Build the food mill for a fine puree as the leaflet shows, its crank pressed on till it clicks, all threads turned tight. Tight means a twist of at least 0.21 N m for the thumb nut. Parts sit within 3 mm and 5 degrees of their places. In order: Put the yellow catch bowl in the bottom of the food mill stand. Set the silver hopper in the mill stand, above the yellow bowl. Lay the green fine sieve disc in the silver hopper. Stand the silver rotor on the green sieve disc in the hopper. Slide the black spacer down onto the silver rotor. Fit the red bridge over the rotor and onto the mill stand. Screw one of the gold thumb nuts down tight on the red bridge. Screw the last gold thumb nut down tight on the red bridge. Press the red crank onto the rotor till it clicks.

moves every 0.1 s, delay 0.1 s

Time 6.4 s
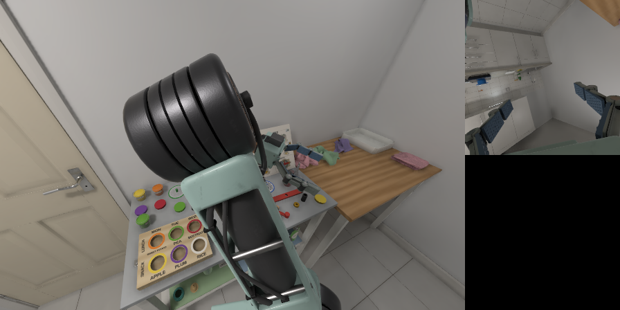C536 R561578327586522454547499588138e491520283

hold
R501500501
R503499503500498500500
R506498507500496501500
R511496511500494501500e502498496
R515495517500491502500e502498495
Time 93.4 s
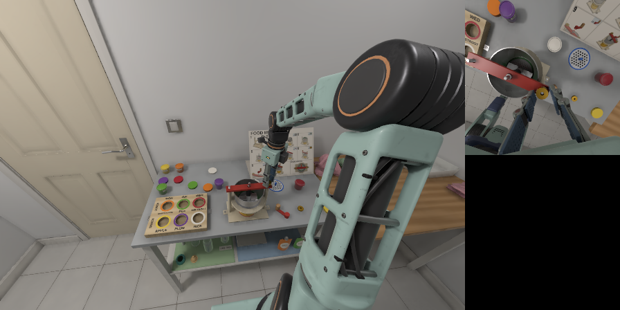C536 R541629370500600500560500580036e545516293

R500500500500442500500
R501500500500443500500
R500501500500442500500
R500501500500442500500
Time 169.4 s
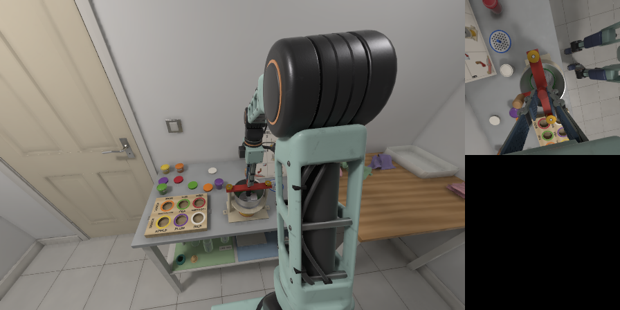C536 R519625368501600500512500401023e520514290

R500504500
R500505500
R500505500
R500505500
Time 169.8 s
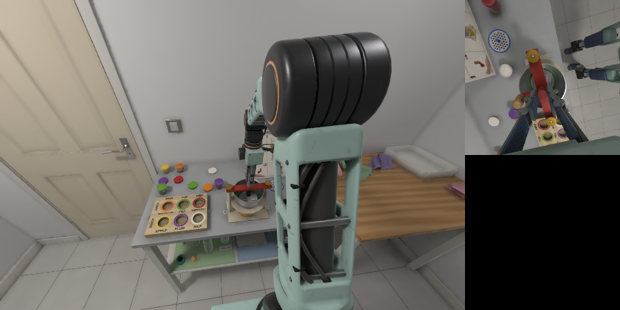C536 R519627368501600500512500401023e520514291

R500507500
R500509500
R500510500
R500512500
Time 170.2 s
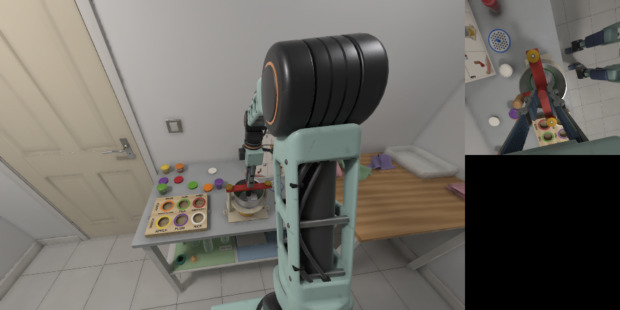C536 R519627369500600500512500401023e519514292

hold
hold
R500507500
R500504500500500500500
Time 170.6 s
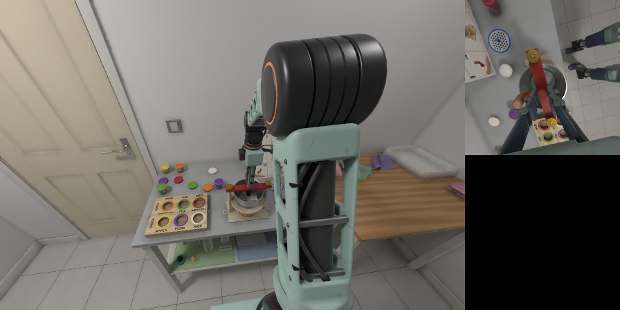C536 R519627369500600500512500401023e519514292

R500501499
R500498500
R500497500
hold
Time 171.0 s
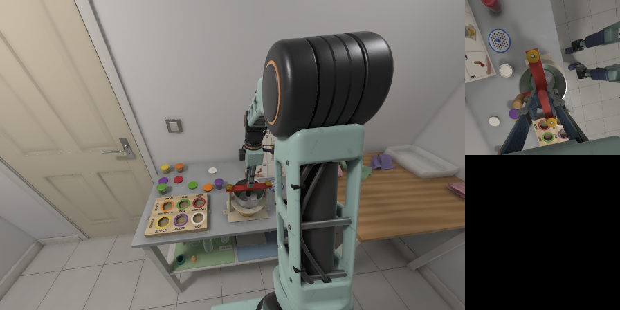C536 R519627368500600500512500401023e520514291

hold
R500500500
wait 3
R500500500500500500510
hold
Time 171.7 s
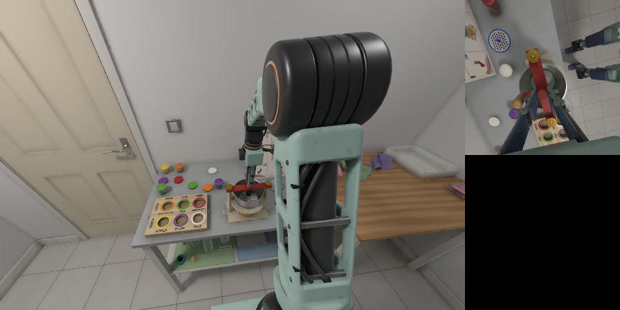C536 R519627368500600500512500401023e520514291

hold
R500500499
R500496499
R500488500
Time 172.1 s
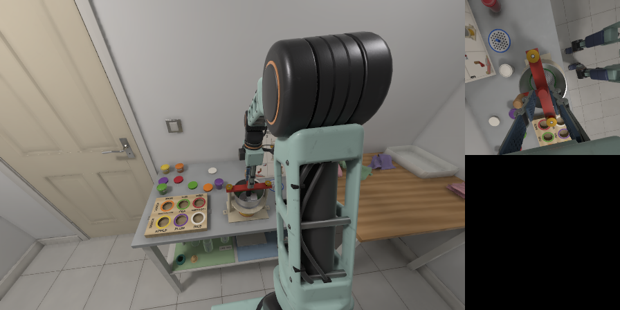C536 R519627368500600500512500401033e520514291

R500477501
R499463502
R499455506503500501519
R499457513511500501500
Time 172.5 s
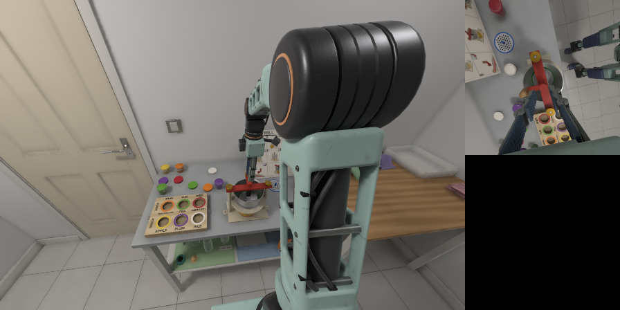C536 R519614369500600501512501401033e521513287

R499464517515500501526
R498474515512500501500
R498483511508500501500
R499493506
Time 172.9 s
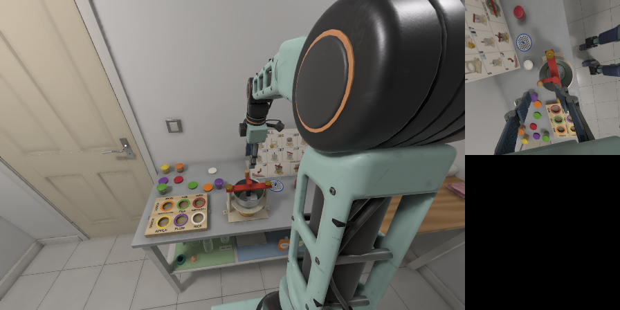C536 R518600375499598519511519403060e524510277

hold
hold
hold
hold
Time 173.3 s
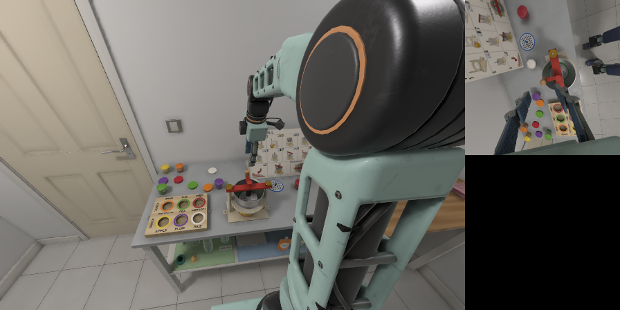C536 R518599376498598521512521403060e524509276

hold
hold
hold
hold
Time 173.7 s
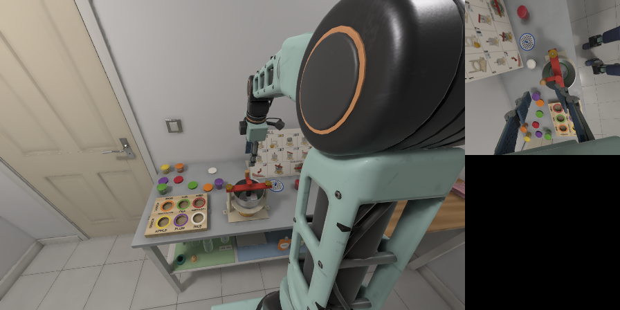C536 R518599376498598521512521403060e524509276

hold
hold
hold
hold
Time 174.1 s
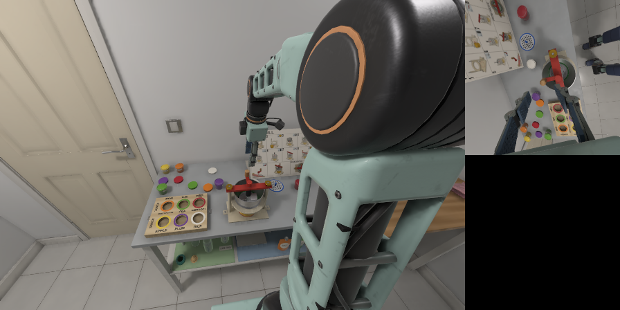C536 R518599376498598521512521403060e524509276

done
